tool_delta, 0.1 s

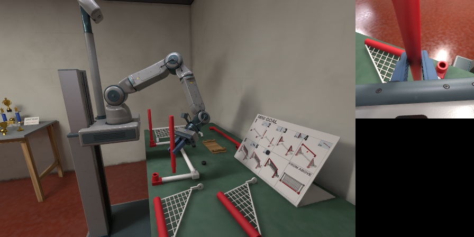R -36 309 657, -66 47 -58, -66 0 75, 20. Base. Camera 492, -1 24 97, 100 4 0

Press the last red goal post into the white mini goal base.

R500500500500500500480 B500500500
